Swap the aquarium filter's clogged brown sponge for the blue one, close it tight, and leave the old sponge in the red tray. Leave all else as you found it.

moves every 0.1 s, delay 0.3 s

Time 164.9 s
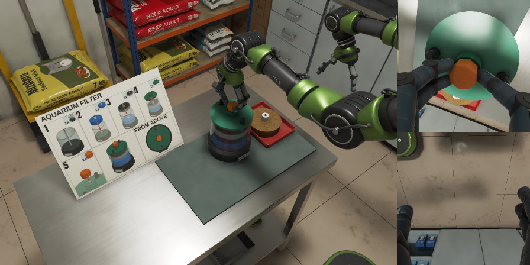C548 R637706512500600500434500575126t500425646i512574647m488574647e670621457 L530685451513598488427518566027t500523645i512480646m488479646e588627376

L501498499500499500500t500491498i500506498m500506498
L501498499500497500500t500497499i500502499m500502499
L501498499500492500500t500501500i500499500m500499500
L501499499500483500500t500502500i500498500m500498500
L501499498500464500500t500503500i500497500m500497500
L501499498500446500500t500504500i500496500m500496500
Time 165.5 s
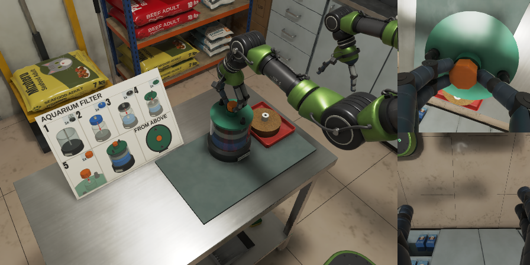C548 R637706512500600500434500575126t500425646i512574647m488574647e670621457 L530685451513598488428518567028t500524645i512479647m488478646e588627375

L500499498500433500500t500506500i500493500m500495500
L500499498500427501500m500496500
L499499498499424501500t500503500
L499499498499423501500t500500501i500499500
L499499498499423501500t500499500m500499500
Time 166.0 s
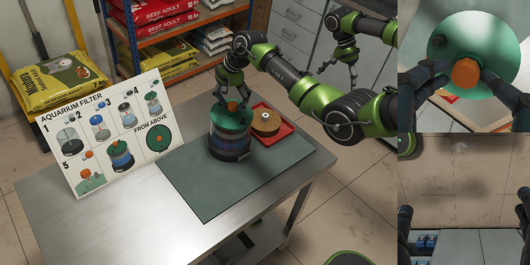C548 R637706512500600500434500575126t500425646i512574647m488574647e670620457 L531685451518598496405519524039t500529645i512474647m488473646e588625378

L500499498499423501500
L500498498499423501500t500499500
L500498497499423501500
L501498497499423500500
L501498496499423500500
